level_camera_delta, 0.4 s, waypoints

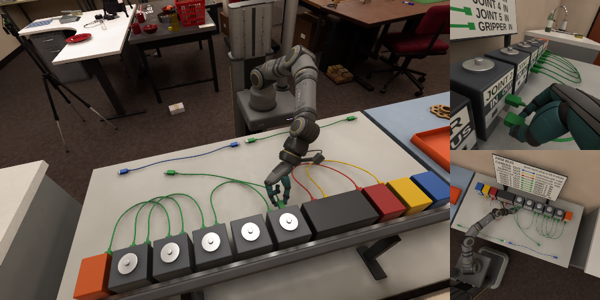R 110 558 308, 12 82 -56, -98 0 -21, 6, tips 14 27 105, 13 52 106, 5 38 55. Base. Camera 611, -7 72 69, 100 9 0

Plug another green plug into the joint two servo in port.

R500499494503499502494t500506498i501493498m500500500 B500500500
